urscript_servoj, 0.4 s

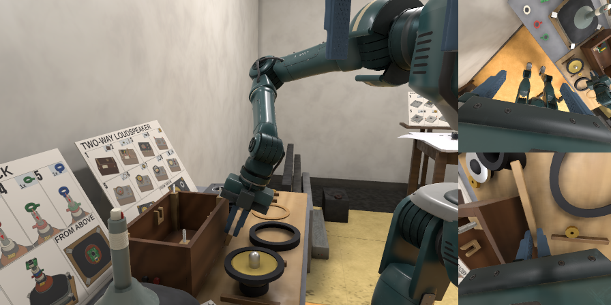R joints 66 67 -111 121 -147 64 18, 361 -322 67, 31 -18 -93, -79 49 -36, 11. L joints 111 34 -84 104 -68 103 -107, 402 113 444, 0 0 -100, 0 -100 0, 110. Torso joints 487. Base. Camera 630 328 417, -36 -90 -23, -93 38 -1
servoj([1.1577, 1.1742, -1.9380, 2.1154, -2.5708, 1.1216, 0.3064]) # right
rq_move(230) # right
servoj([1.9398, 0.5970, -1.4676, 1.8148, -1.1919, 1.7891, -1.8641]) # left
rq_move(0) # left
set_torso([0.487])
set_base([0.000, 0.000, 0.0000])

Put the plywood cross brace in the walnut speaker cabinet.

servoj([1.3408, 1.3102, -1.8181, 2.2940, -2.3053, 1.2866, 0.0481]) # right
rq_move(255) # right
set_base([0.000, 0.000, 0.0001])
